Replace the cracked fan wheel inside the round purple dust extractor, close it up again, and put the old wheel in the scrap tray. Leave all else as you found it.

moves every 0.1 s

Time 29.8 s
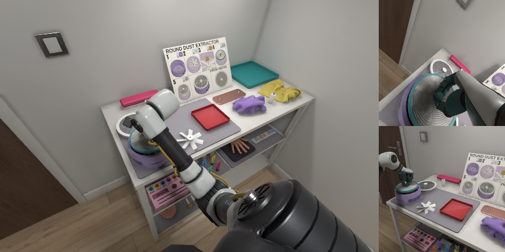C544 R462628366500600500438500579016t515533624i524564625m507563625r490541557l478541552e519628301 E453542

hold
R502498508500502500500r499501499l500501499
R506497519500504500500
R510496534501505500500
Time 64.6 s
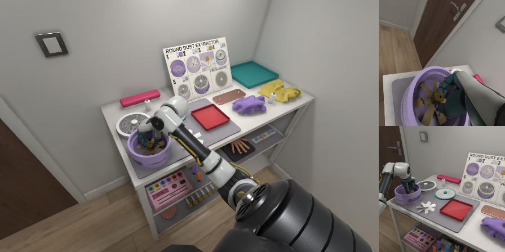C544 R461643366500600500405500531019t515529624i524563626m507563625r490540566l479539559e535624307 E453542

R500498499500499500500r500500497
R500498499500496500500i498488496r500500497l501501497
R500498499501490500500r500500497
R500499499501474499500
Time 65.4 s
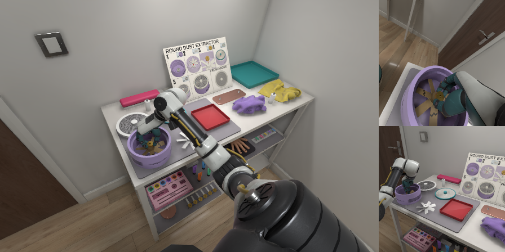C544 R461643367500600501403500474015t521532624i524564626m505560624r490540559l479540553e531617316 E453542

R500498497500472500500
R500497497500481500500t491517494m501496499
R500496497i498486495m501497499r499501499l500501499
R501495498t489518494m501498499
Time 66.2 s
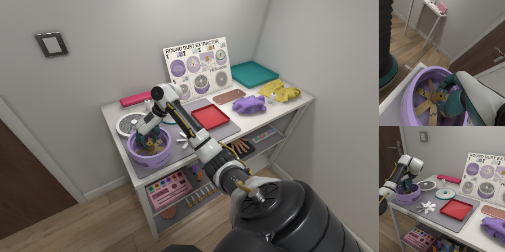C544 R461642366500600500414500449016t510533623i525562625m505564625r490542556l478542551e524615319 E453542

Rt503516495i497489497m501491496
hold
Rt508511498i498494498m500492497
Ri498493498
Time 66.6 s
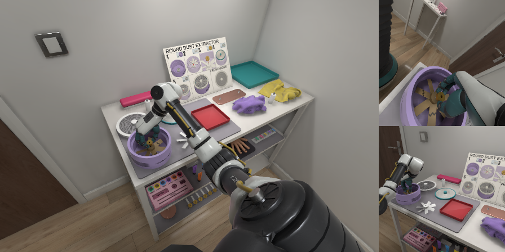C544 R461641367499600501414500449016t509532624i525561626m506564625r490543556l478542551e524615319 E453542

hold
Rm500494498
R500497499500503499500t504514496i498492497
R500494499500508500500t504516495i498490497m500494498
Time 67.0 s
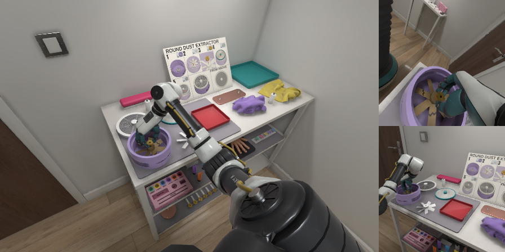C544 R461641367500600500413500450017t513531624i525562626m506562625r490543556l478542551e524615319 E453542

R500488499500514500500t504514496i498491497m500495498
R502482500500518500500t503513496
R504477504500520500500
R506475510500520500500
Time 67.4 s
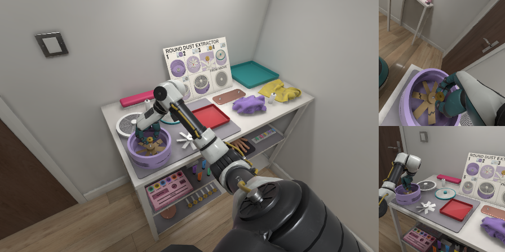C544 R462636367500600500404500470016t514531624i525562626m506562625r490543556l478542551e530614319 E453542

R510477516500520500500
R513481521500520500500
R516486525500520500500
R517491527500520500500
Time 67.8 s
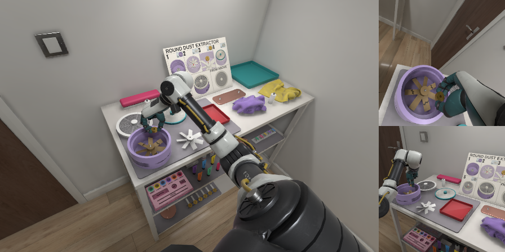C544 R466629375500600500400500497016t514531624i525562626m506562625r490543556l478542551e537610322 E453542

R518496528501520500500
R518501528501520500500
R518505528501520500500
R517508527500520500500t504513497i497490497
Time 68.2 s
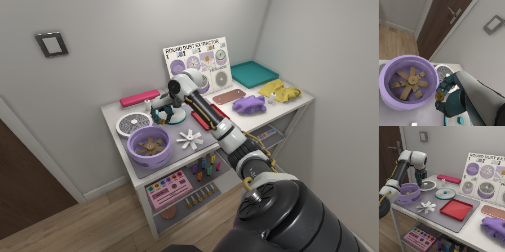C544 R473629387500600500403500524016t514531624i525562626m506562625r490543556l478542551e542607323 E453542

R516512525500520500500t504515495i497489496
R515516523501520500500t504517495i497488496m501494498
R512519518501519500500t503519494m501494498
R508521512501520500500i497487496
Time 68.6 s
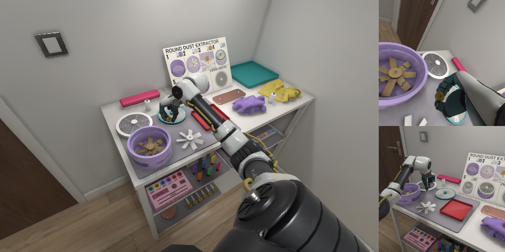C544 R479636396500600500413500549016t516531624i525562626m506562625r490543556l478542551e543608322 E453542

R504522506501520500500
R502525501500520500500t502517495i497488496
R500525498500520500500t502518494i497487495
R500522498500520500500t502516495i497488496m500495498
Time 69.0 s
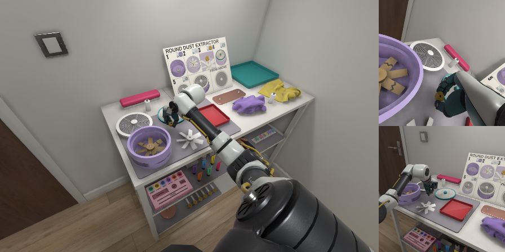C544 R480646398500600499429500570017t515531624i524563626m506562625r490543556l478542551e541614317 E453542

R500517498501520499500t502514496m500496499
R500513499501520499500t502513497i498490497
R499509498501518500500t502514496i498489497
R499506499500514500500t502516495i498488496m500495498
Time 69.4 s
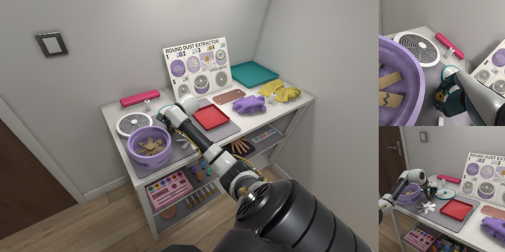C544 R480652398500600500450500587017t515531625i524563626m506562625r490543556l478542551e536620312 E453542

R500503499500508500500t501508498i498494498m500497499
Rt500499500i499500500m500499500
R500499498500499499500t500498500i500503500m500502500
Rt500496500i500504500m500505500
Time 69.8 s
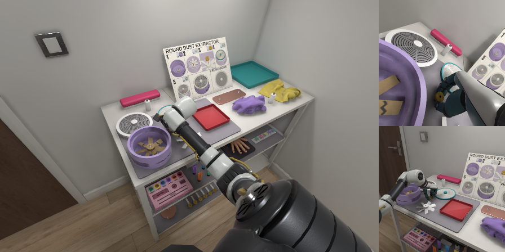C544 R480653399500600500456500590020t515529625i524564626m506563625r490543556l478542551e535621311 E453542

R500499499500499500500t500494500i500508500m500508500r500499502l500499501
Rt500494500i499508500m500508500r500496504l501497503
Rt500494499i499508499m501504500r500499505l500499504
Rm501500500r500499503l500499503
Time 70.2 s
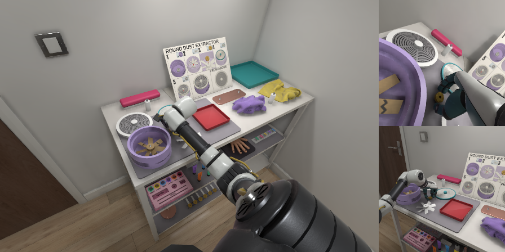C544 R480653399500600500455500589033t515523624i523571625m506571625r490540559l479540554e535621311 E453542

R500497499t500494499i500506499m500502500r500501505l500501504
R500487498t500496500i500502500m500503500l501499504
R500475498t500499501i500500501l501499504
R500459499i500498501m500501500r500500502
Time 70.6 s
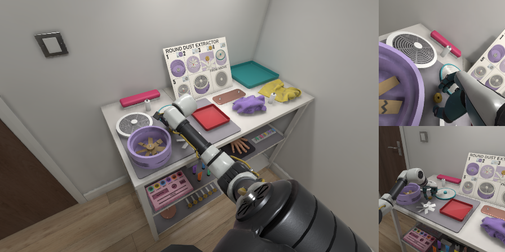C544 R480649398500600500455500589041t515519624i523575625m506573625r490541564l479539558e535620312 E453542

R499451498
R495449490t500501500r500499501
R489456480r500499501
R481467467
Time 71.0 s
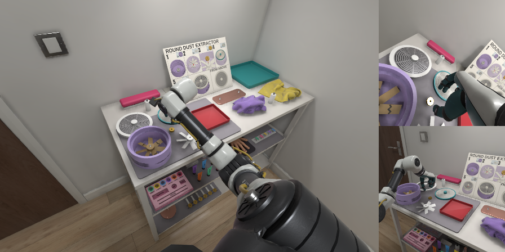C544 R479632395500600500455500589039t515520625i523574626m506573625r490541566l479539559e535616316 E453542

R474477456
R470489449
R470497448
R473506452
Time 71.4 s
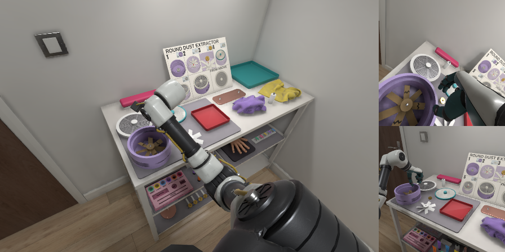C544 R468626378500600500455500589039t515520624i523574626m506573625r490540566l479539559e523624308 E453542

R477510460
R485512473
R492510486
R497507494
